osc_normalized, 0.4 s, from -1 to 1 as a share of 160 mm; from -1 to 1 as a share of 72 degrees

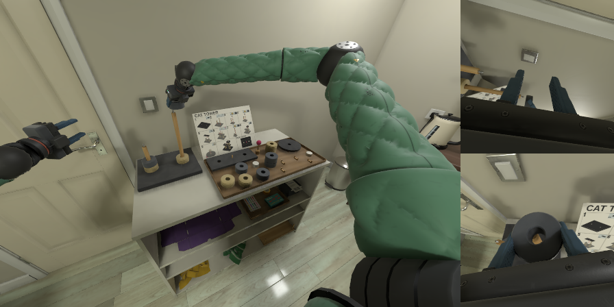R 951 -73 1243, 69 26 -67, 35 -94 0, 66. L 840 297 1220, 90 -43 0, 0 0 100, 44. Base. Head -22 34. Camera 145 -31 1467, 76 -31 -57, -38 -93 1

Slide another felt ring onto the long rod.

[0.054, 0.083, -0.060, 0.000, 0.000, 0.000, -0.02, 0.000, -0.005, 0.001, 0.000, 0.000, 0.000, 0.21, 0.000, 0.000, -0.001, 0.000, 0.000]
